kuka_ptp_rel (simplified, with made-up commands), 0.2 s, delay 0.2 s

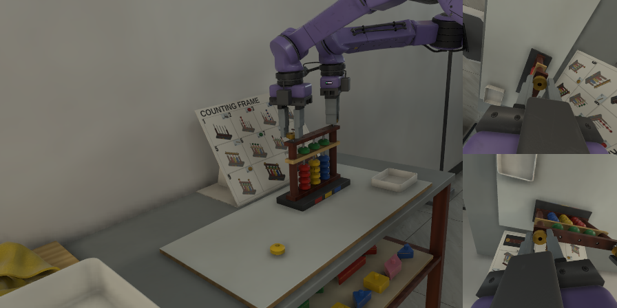R joints 102 15 80 67 -43 -107 -109, 585 -50 212, 0 0 -100, -25 97 0, 28. L joints 132 -13 3 67 28 -76 125, 611 132 214, 0 1 -100, 100 9 0, 28. Torso joints 654. Base. Camera 106 978 466, 62 -73 -29, -78 -62 -8

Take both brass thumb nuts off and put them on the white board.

R: GRIP(0.6)
L: GRIP(0.6)
